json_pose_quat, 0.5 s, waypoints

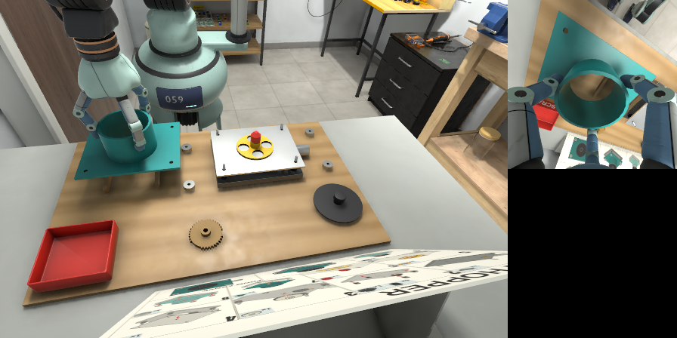R 442 -68 120, 1 1 -100, -4 100 1, 91, tips 0 -55 146, 45 27 147, -46 26 147. Base. Camera 916 94 470, -69 14 -71, 15 99 5
{"arm": {"position": [0.442, -0.068, 0.120], "rotation": [0.004, -0.019, 1.000, 0.005], "gripper": 0.091, "thumb": [0.000, -0.055, 0.146], "index": [0.045, 0.027, 0.147], "middle": [-0.046, 0.026, 0.147]}, "base": [0.000, 0.000, 0.000]}

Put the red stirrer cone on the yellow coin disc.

{"arm": {"position": [0.443, -0.080, 0.069], "rotation": [0.004, -0.023, 1.000, 0.000], "gripper": 0.077, "thumb": [0.000, -0.053, 0.146], "index": [0.043, 0.025, 0.147], "middle": [-0.043, 0.024, 0.147]}}
